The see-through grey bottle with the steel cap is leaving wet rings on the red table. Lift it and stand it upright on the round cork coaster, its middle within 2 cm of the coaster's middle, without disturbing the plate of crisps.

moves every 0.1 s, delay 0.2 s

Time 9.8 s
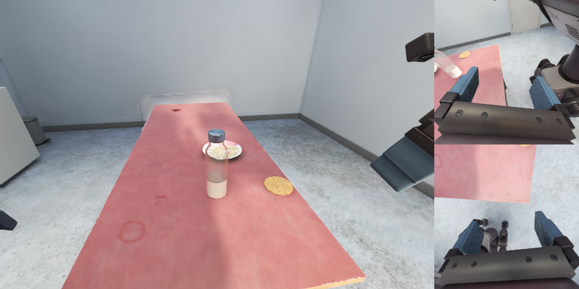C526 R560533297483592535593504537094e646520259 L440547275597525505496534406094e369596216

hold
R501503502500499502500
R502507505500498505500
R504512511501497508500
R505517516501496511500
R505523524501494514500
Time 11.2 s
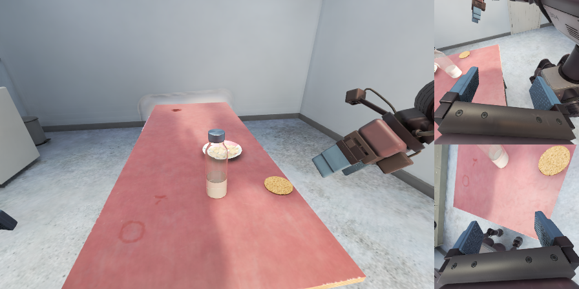C526 R554553327447578532580533551094e647539260 L440547275597525505496534406094e369596216

R489496513501502500500e492491515
R489497513501501499500e491511520
R488498513e490521522
R488498511e488520522
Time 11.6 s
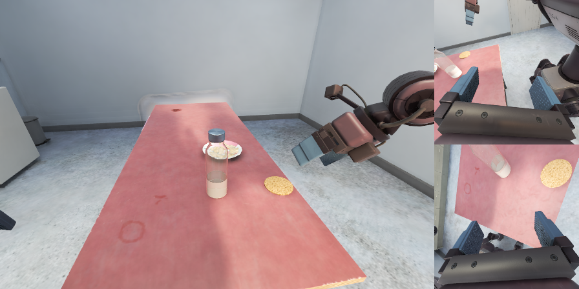C526 R549552334447578534580532550094e644525268 L440547274597525505496534406094e369596217

R484497514501501498500e483521528
R477494519501502496500
R471492522501503496500
R467490524501503494500
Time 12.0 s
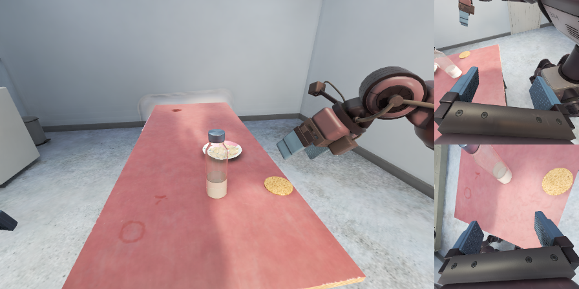C526 R542552341450579535581529550094e638535278 L440547275597525505496534406094e369596216

R463488526501504491500
R459486527501505489500
R457486527501506488500
R459487525500506488500
